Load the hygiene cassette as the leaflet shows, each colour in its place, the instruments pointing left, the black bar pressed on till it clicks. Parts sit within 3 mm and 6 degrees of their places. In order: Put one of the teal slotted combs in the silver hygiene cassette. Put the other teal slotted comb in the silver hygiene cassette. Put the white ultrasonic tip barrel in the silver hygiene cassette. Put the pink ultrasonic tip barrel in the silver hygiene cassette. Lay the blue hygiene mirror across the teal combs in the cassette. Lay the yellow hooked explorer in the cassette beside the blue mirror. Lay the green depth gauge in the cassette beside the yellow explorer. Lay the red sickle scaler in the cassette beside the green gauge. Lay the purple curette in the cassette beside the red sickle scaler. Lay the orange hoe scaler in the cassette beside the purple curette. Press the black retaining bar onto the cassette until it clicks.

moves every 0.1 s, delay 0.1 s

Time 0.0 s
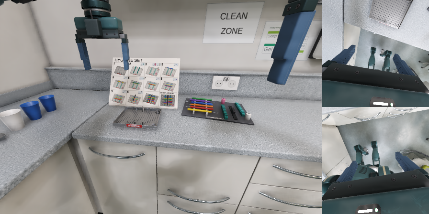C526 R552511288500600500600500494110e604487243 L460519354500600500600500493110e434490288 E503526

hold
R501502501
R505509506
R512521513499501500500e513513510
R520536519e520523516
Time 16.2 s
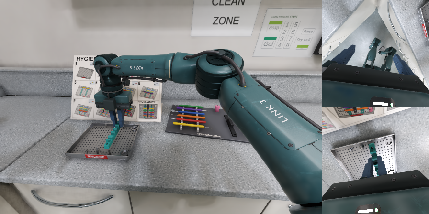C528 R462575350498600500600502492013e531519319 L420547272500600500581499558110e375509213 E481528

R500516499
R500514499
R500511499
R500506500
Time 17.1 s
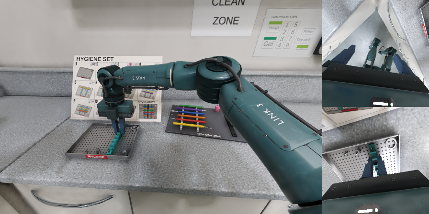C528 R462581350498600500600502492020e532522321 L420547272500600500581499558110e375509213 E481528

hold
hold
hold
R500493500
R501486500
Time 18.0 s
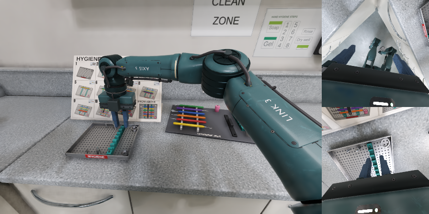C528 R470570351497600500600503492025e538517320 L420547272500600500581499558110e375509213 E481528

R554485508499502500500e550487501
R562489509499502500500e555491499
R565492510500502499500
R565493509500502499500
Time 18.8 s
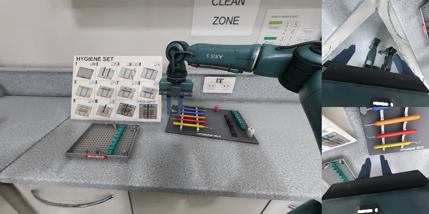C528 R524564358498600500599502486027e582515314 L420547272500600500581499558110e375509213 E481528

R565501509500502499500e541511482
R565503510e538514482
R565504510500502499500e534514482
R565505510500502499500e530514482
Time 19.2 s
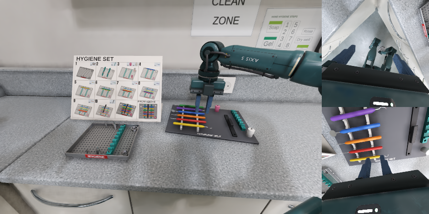C528 R552565362498600501599502484027e599521306 L420547272500600500581499558110e375509213 E481528

R565507509500502499500e527515482
R563508509500502499500
R559509508
R552510507500501499500
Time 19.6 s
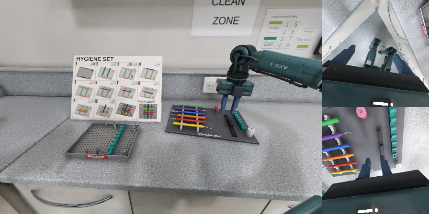C528 R578569365498600501598502482027e609527299 L420547272500600500581499558110e375509213 E481528

R536508505
R522505504500501500500
R510502502
R503501501
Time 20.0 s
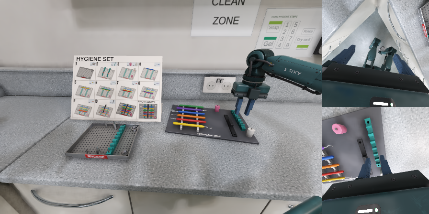C528 R586571366498600500598502481027e612530297 L420547272500600500581499558110e375509213 E481528

R499500500500500499500
R499500500
R500501501
R501505505
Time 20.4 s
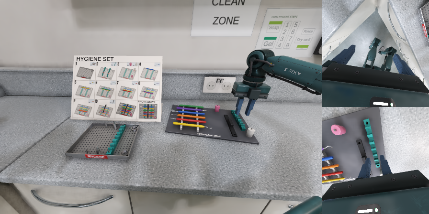C528 R586571366499600500598501480027e612530297 L420547272500600500581499558110e375509213 E481528

R501510510
R501517512
R501522512501500500500
R501520508
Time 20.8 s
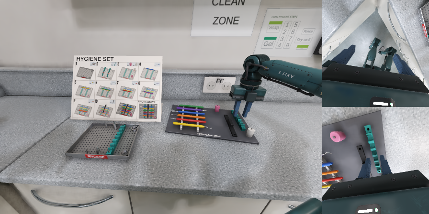C528 R587579371499600501598501480027e610531299 L420547272500600500581500558110e375509213 E481528

R501514503
R500507500
hold
hold
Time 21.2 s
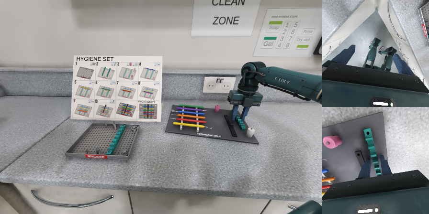C528 R587581371499600501598501480027e610532300 L420547272500600500581499558110e375509213 E481528

hold
R500499500500500500473
hold
hold
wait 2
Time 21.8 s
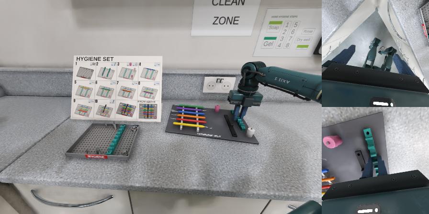C528 R587581371499600501598501480013e610532300 L420547272500600500581500558110e375509213 E481528

hold
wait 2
R500493500e498493501
R499484500
R492474499
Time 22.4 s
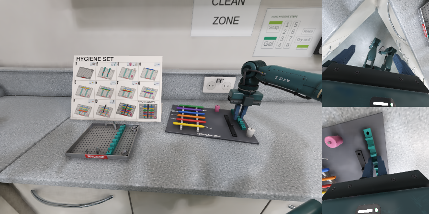C528 R587578372499600501598501481013e609530300 L420547272500600500581500558110e375509213 E481528

R483471497
R468475494500499500500
R453483490
R443488488500498500500
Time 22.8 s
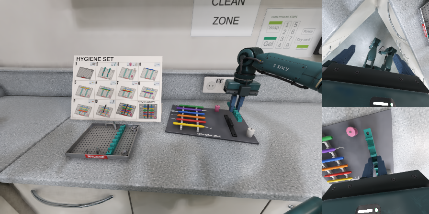C528 R574568369499600501598501481013e606526302 L420547272500600500581500558110e375509213 E481528

R436491487e480485513
R433493486499499500500e475483514
R433494486499498501500e472485515
R434495486e469487516
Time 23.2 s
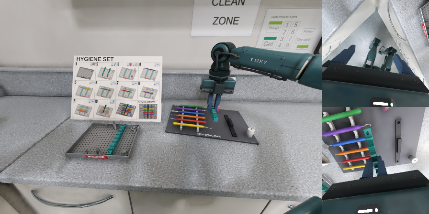C528 R543564363499600500599501484013e596519308 L420547272500600500581500558110e375509213 E481528

R434496486500498501500e465487516
R433498486e460488516
R432499486500499500500e456489515
R433500486500498500500e454491513
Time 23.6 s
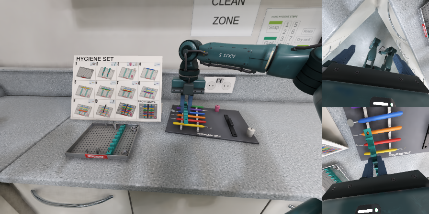C528 R514563357500600500599500486013e579514315 L420547272500600500581500558110e375509213 E481528

R434501486e451493511
R434502486500498501500e449496508
R433503486e446498505
R433504486500498501500e443501502
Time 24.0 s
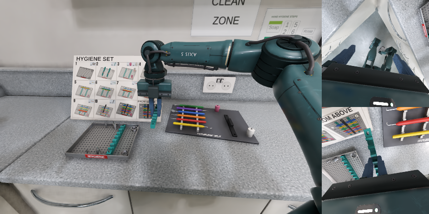C528 R489564352499600500599501489013e556512319 L420547272500600500581500558110e375509213 E481528

R434505486e441504499
R434508486e439508495
R435510486501498500500e438511489
R440512487
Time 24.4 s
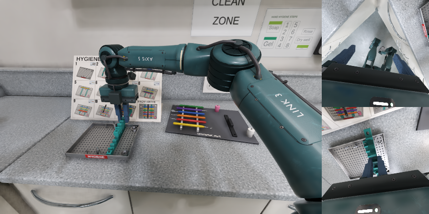C528 R461567346500600499600500491013e529515317 L420547272500600500581500558110e375509213 E481528

R448514489
R463513493500499501500
R478510496
R491504500
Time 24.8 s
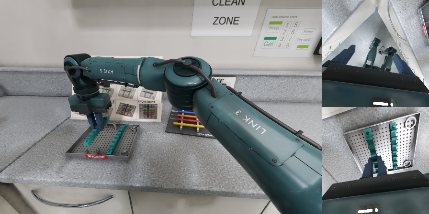C528 R444572343499600499600501492013e512522312 L420547272500600500581500558110e375509213 E481528

hold
R500500501
hold
R500501500
R500505500
R501511500
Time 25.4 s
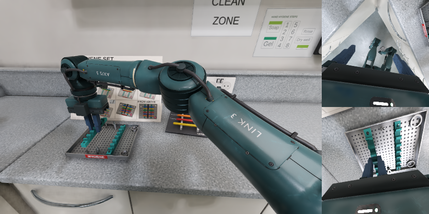C528 R443573343499600499600501492013e511523312 L420547272500600500581500558110e375509213 E481528

R501514500
R501515500
R500515500
R500513500
